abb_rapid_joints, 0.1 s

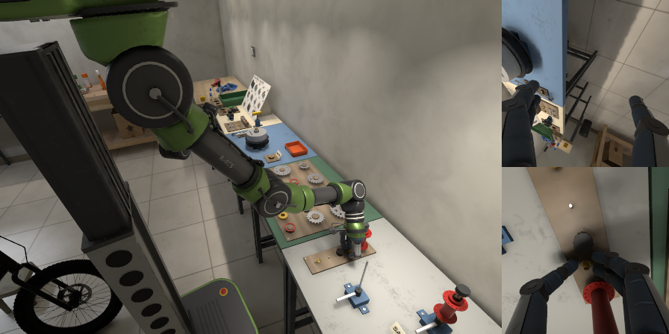R joints 0 26 47 143 90 117, 575 -286 846, 0 0 -100, 36 93 0, 20, tips 0 -19 146, 12 18 146, -12 17 146. L joints 47 6 93 -28 -99 -44, 377 610 954, 33 34 -88, -94 6 -33, 126, tips 0 75 145, 12 -74 147, -12 -74 147. Torso joints 784. Camera 61 -650 1620, 33 76 -56, 89 -44 -8
T_ROB_R: MoveAbsJ [0.0,26.4,46.6,143.4,89.7,117.2], vmax, fine, tool0;
T_ROB_R: g_MoveTo 19.7;
T_ROB_R: Set_thumb [0.0,-19.2,145.5];
T_ROB_R: Set_index [11.5,17.9,146.4];
T_ROB_R: Set_middle [-11.5,17.4,146.1];
T_ROB_L: MoveAbsJ [47.0,5.9,93.4,-27.9,-99.2,-44.4], vmax, fine, tool0;
T_ROB_L: g_MoveTo 126.1;
T_ROB_L: Set_thumb [0.0,75.2,145.4];
T_ROB_L: Set_index [11.5,-74.1,146.5];
T_ROB_L: Set_middle [-11.5,-74.1,146.5];
Set_torso [783.9];

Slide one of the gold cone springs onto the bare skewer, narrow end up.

T_ROB_R: MoveAbsJ [0.0,26.7,45.7,143.4,89.2,117.6], vmax, fine, tool0;
T_ROB_R: g_MoveTo 20.2;
T_ROB_R: Set_thumb [0.0,-19.4,145.6];
T_ROB_R: Set_index [11.5,17.8,146.2];
T_ROB_R: Set_middle [-11.5,17.8,146.2];
